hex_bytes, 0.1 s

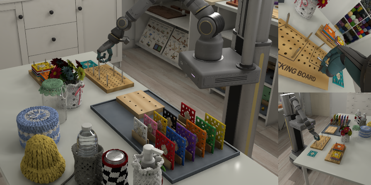R -162 763 1831, 0 100 0, -95 0 -32, 0, tips 15 33 90, 15 47 92, 5 37 57. Base. Camera 828, 1 45 89, 100 -1 0

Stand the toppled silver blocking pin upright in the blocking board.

8207D37D47FE7FF8BEFFF800800800800800800800800800800800800
